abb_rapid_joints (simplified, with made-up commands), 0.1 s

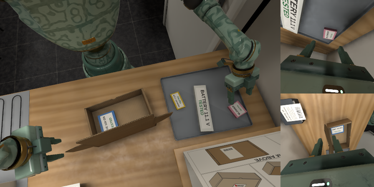R joints 79 23 -49 72 125 -140 5, 574 -167 1069, -1 18 -98, -100 2 1, 33. L joints 39 45 -18 71 66 -76 27, 603 499 901, 54 6 -84, -12 99 0, 75. Torso joints 356. Base. Camera 681 84 1578, -33 6 -94, 35 94 -6
T_ROB_R: MoveAbsJ [78.5,23.0,-49.3,71.9,124.8,-139.7,5.2], v10, fine, tool0;
T_ROB_R: g_MoveTo 32.6;
T_ROB_L: MoveAbsJ [38.6,45.2,-17.8,71.5,65.7,-75.9,27.2], v10, fine, tool0;
T_ROB_L: g_MoveTo 75.5;
Set_torso [356.4];
Set_base [0.0,0.0,0.0];

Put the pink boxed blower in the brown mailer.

T_ROB_R: MoveAbsJ [78.5,23.0,-49.3,71.8,124.7,-139.7,5.2], v10, fine, tool0;
T_ROB_L: MoveAbsJ [38.3,44.6,-17.9,70.5,64.6,-74.6,27.0], v40, fine, tool0;
